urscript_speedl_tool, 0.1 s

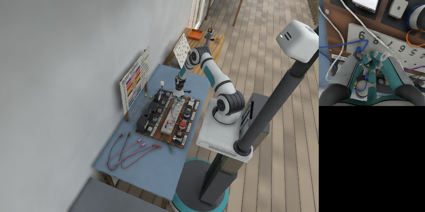R 213 1310 1211, 0 100 0, -84 0 -54, 1, tips 0 -8 144, 8 -3 144, 5 7 145, -4 8 145, -8 -4 145. Base. Camera 2196, 3 76 65, 100 -4 0

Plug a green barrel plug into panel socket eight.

speedl(in_tool([0.001, -0.003, 0.027, 0.00, 0.00, 0.00]), a=5)
rq_move(196)
set_thumb([0.000, 0.031, -0.031])
set_index([-0.022, 0.008, -0.050])
set_middle([-0.010, -0.020, -0.050])
set_ring([0.009, -0.020, -0.050])
set_little([0.020, 0.010, -0.050])
set_base([0.000, 0.000, 0.00])
